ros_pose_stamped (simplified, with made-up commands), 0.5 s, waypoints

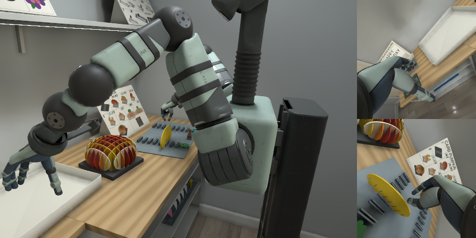R 449 -566 162, 1 -16 -99, 100 5 0, 4, tips 13 27 105, 13 51 106, 6 37 62, -8 34 55. L 439 349 299, 0 0 -100, -100 0 0, 81, tips 13 10 103, 18 -89 104, 3 -89 105, -11 -90 102. Base. Camera 49 712 607, 24 -92 -31, -96 -27 4
right_pose: {position: {x: 0.4493, y: -0.5655, z: 0.1621}, orientation: {x: 0.688, y: 0.721, z: -0.056, w: 0.058}}
right_gripper: {position: 0.0041}
right_thumb: {thumb_x: 0.0129, thumb_y: 0.0273, thumb_z: 0.1046}
right_index: {index_x: 0.0134, index_y: 0.0514, index_z: 0.1057}
right_middle: {middle_x: 0.0055, middle_y: 0.0367, middle_z: 0.0622}
right_ring: {ring_x: -0.0082, ring_y: 0.0336, ring_z: 0.0555}
left_pose: {position: {x: 0.4387, y: 0.3494, z: 0.2986}, orientation: {x: 0.707, y: -0.707, z: 0.000, w: 0.000}}
left_gripper: {position: 0.0806}
left_thumb: {thumb_x: 0.0126, thumb_y: 0.0103, thumb_z: 0.1033}
left_index: {index_x: 0.0177, index_y: -0.0890, index_z: 0.1043}
left_middle: {middle_x: 0.0034, middle_y: -0.0895, middle_z: 0.1053}
left_ring: {ring_x: -0.0105, ring_y: -0.0901, ring_z: 0.1021}
base: {forward: 0.0000, left: 0.0000, turn_left: 0.000}

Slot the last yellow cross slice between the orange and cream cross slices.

right_pose: {position: {x: 0.4453, y: -0.5705, z: 0.1293}, orientation: {x: 0.698, y: 0.711, z: -0.060, w: 0.057}}
right_gripper: {position: 0.0039}
right_thumb: {thumb_x: 0.0130, thumb_y: 0.0281, thumb_z: 0.1041}
right_index: {index_x: 0.0134, index_y: 0.0506, index_z: 0.1052}
right_middle: {middle_x: 0.0055, middle_y: 0.0365, middle_z: 0.0617}
right_ring: {ring_x: -0.0082, ring_y: 0.0337, ring_z: 0.0549}
left_pose: {position: {x: 0.4397, y: 0.3489, z: 0.2983}, orientation: {x: 0.707, y: -0.707, z: -0.001, w: 0.001}}
base: {forward: 0.0000, left: -0.0002, turn_left: 0.000}
